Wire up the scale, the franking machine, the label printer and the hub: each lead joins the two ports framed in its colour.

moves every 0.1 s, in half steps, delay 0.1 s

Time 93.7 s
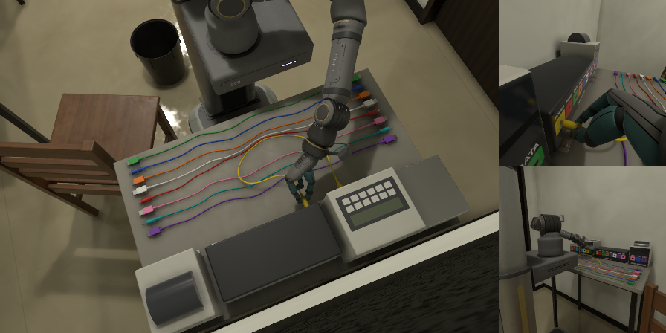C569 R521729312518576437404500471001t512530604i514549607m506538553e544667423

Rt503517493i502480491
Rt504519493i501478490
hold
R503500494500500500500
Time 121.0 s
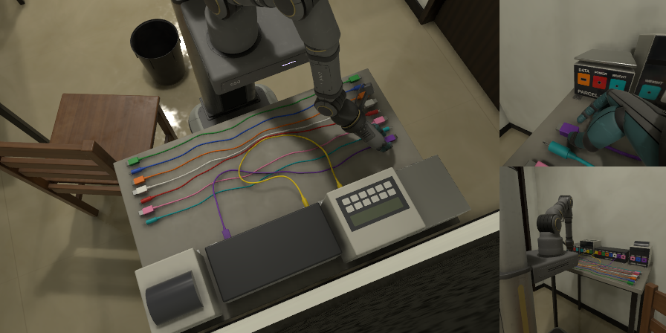C569 R580737354562574525537500407010t513523604i513555606m506537562e515631381

R498510500e506510499
Re500504498
R498502500
Rt500502500i500496499
Rt500504500i501494500
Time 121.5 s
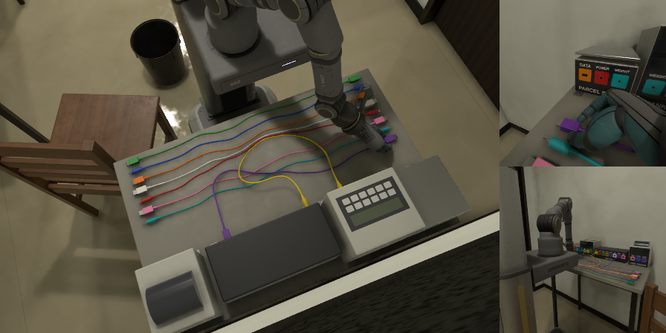C569 R580739354563574525537500407010t513523604i513555606m506537562e517633381

hold
Rt499504500i500497500
Rt499503499i500496498
Rt500507498i501492497m500500498
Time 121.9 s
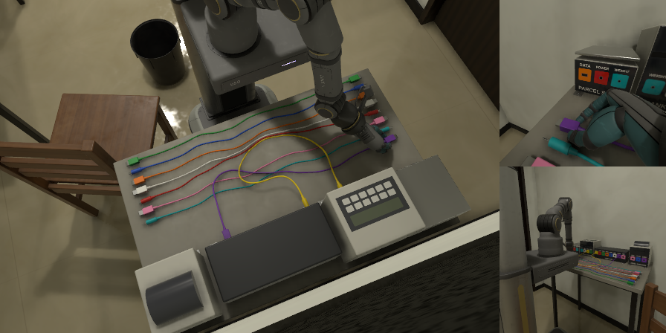C569 R580739354563574524537500407007t514525605i513552606m506537562e517633381

Rt500511497i501489496m500500497
hold
Rt500511497i502490497m500500497
hold
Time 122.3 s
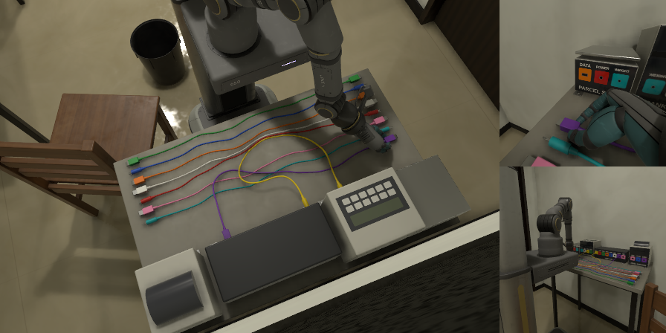C569 R580739354563574525537500407005t514525604i513550605m506537560e517633381

Rm500500497
hold
R498498498t500514495i502487495m500500497
R497488495500504500500t501523491i503478490
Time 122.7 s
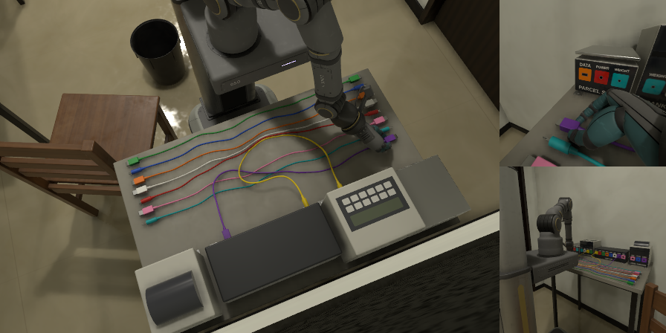C569 R580739354563574525537500407005t514526604i514550605m506537556e517633381

R495476493500508500500t502525489i504476488m500500498
R493454491500516500500t501517494i502482493m500501498
R490438486500524500500t502512496i501487495
R483422479500534500500
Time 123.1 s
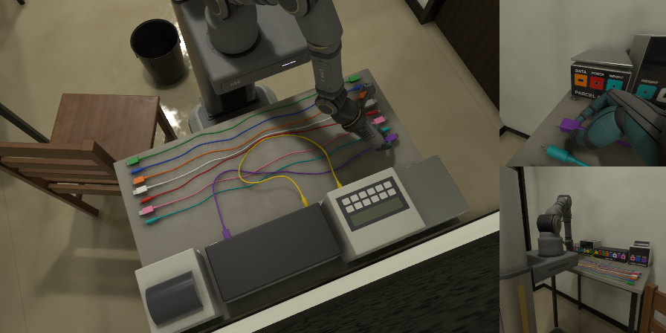C569 R579733352564574519529500404005t513527604i515551605m506538553e515627385

R474414472500540500500
R462420468500544502500t502513496
R454432467500546502500t502516495i501484494
R447446464500548502500t503519493i502481492
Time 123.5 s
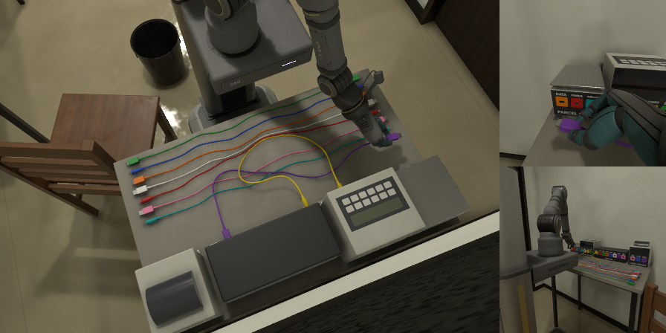C569 R574720347567574505507500400005t513526604i514551605m506538553e512619392

R443454461500548500500t503522491i503478490
R441458461500546500500t504525489i505476488
R441458461500546502500t504527488i505473486
R441458461500546502500t504528487i505472485
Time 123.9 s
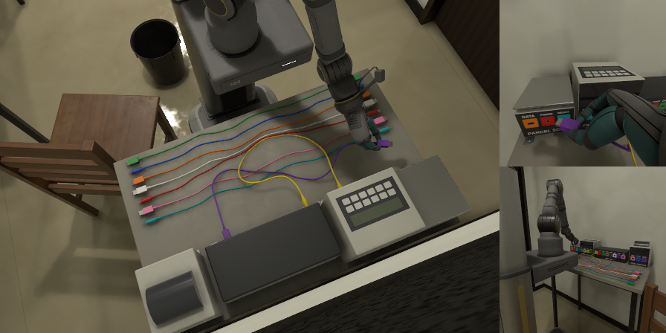C569 R563711339564575483475500403004t514527604i513550605m506538553e507612402

R441460461500548502500
R433462458500548502500t503528487
R424464455500548500500t502525489i505475487
R408466450500546500500t503528487i506472485
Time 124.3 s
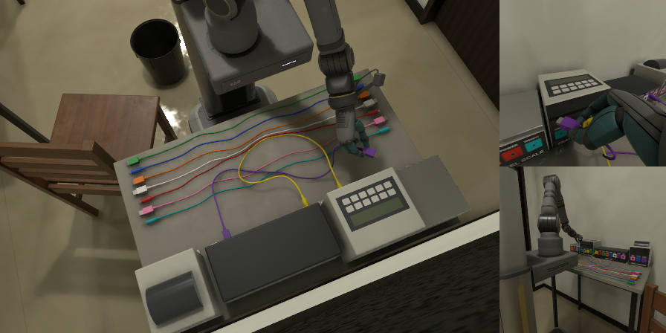C569 R552704332557575466449500414004t514527604i513550605m506538553e503609406

R397470447500544500500t502525489i505475487
R386478447502538502500t501519493i504481492m500500499
R380486448502532502500t500512496i502487495
R378492450500526502500
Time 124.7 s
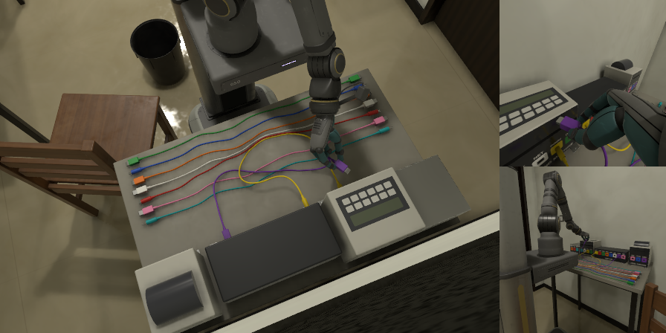C569 R532700322547576454430500429005t514527604i513550605m506538552e498607406

R378496450500522500500
R378498450500522500500
R376500452500520500500
R376500452500520500500
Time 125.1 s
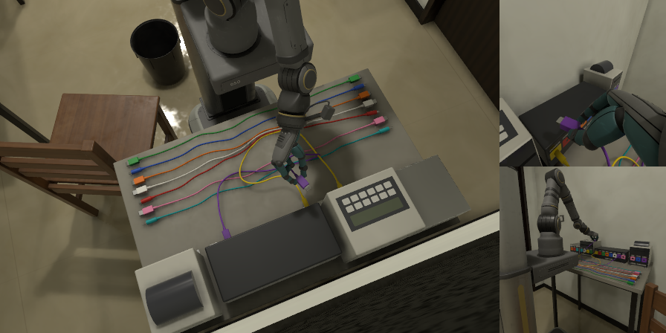C569 R510699313540575448421500439005t514526604i513550605m506538552e494606404

R377500454500520500500
R378500452500520500500
R377504454500518502500
R375510454500516502500
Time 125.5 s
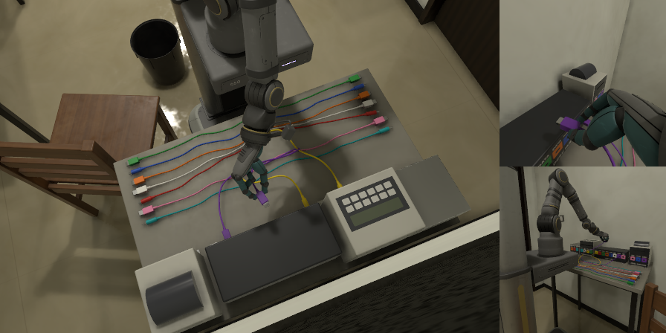C569 R488699305534576444414500449005t514526604i513550605m506538552e492608399

R377518458500516500500
R376528462500514500500
R378538466500512500500
R381548471500510500500
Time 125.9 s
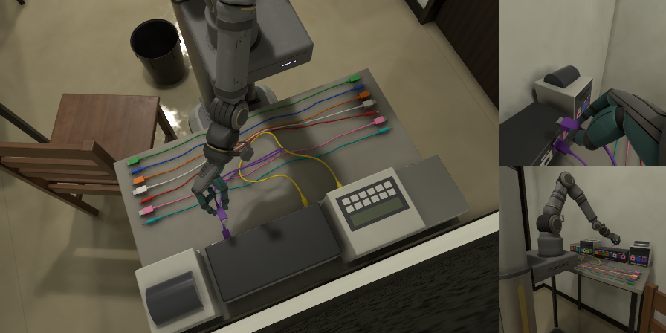C569 R469703298529576441410500456005t514526604i513550605m506538552e489610392

R385556473500508500500t500516495i503484494m500500501
R386560476500508500500t500519493i503481492
R386564478500506500500t501522491i504479490
R389566472500506500500t502525489i502476488
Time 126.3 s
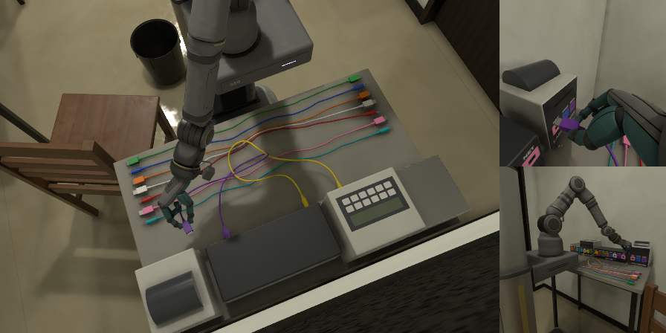C569 R446714293525576440408500461004t512527604i519549605m506538553e477619377

R398566465500506500500t505527488i500474486
R420558452t507528487i504473485
R447548448i505473486
R471534451
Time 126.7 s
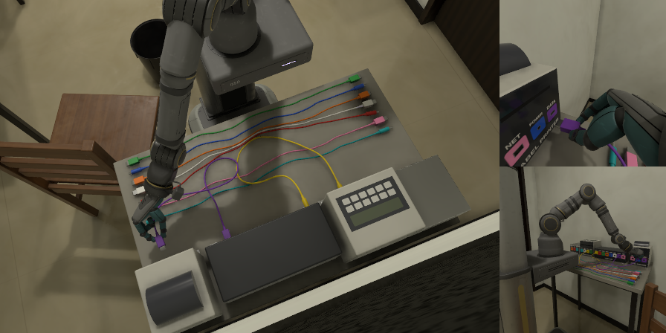C569 R430725285524576440407500463004t513527604i513550605m506538553e467630368

R487522462
R495510477t503526489i505476488
Rt501518493i503482492m500500499
Rt500513496i502488496
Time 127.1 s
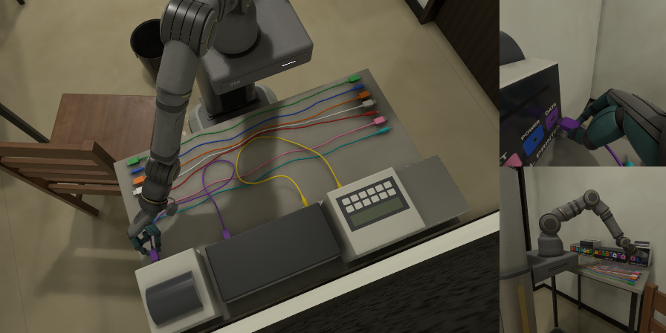C569 R428728281524576440407500463005t515527604i513550605m506538553e465635365

hold
hold
Ri502487495
hold
hold
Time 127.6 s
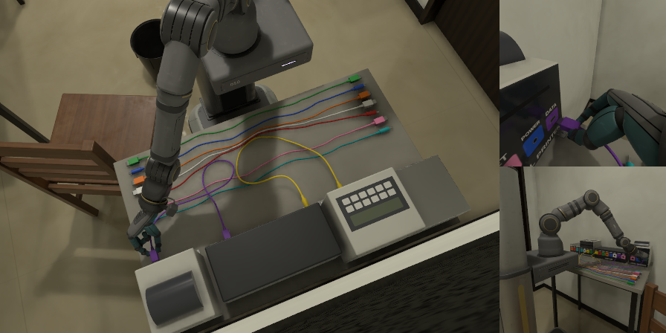C569 R428728281524576439407500463005t514526604i513550605m506538552e466635365

R502500500
hold
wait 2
R499500494500500502500
R500502486t500512496i502489496m500500501
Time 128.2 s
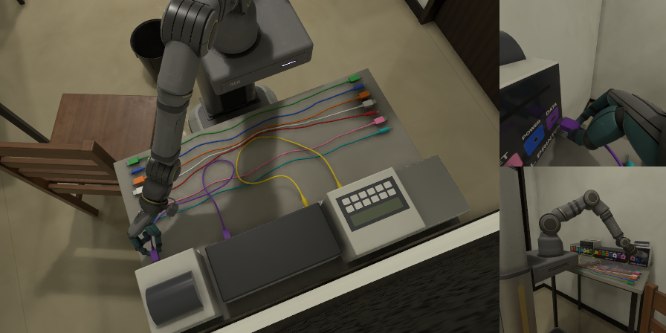C569 R429728280524576439407500463005t514526604i513550605m506538552e466635365

R502502484500502502500i502490497
R502502486t500511497
R503500490t500510497
R503498492
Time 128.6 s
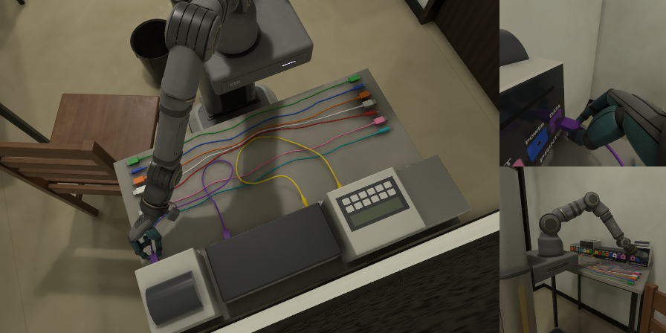C569 R429728278523576439407499464005t514526604i514551605m506538553e467636364

R507500495500506500500
R509500493500510500500i501489496
Rt501513496i501487495
Rt502515495i502485494
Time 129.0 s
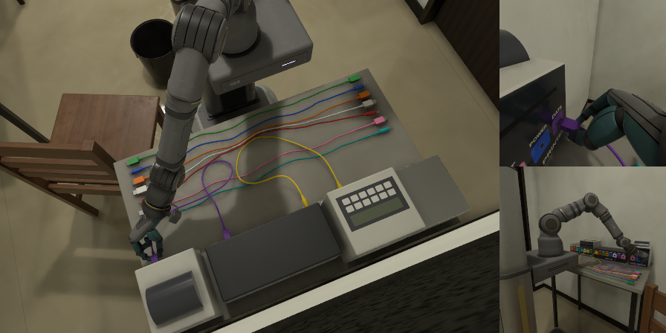C569 R430728277520576438405499468005t513526604i513551605m506538553e470637363

R503500496498502500500t503517494i503483493
Rt503519493i503482492
Rt503521492i504480491
R503500496500500500500t503519493i503481492
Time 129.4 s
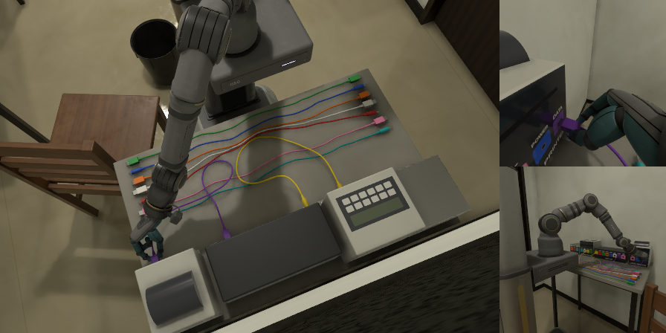C569 R430728277519576438405499469005t513527604i513550605m506538553e472638363

R502500500t503517494i503483494
R501500504t503516495i500484494
R503500508t503514495i495484493
R496500512t504511497i499487495
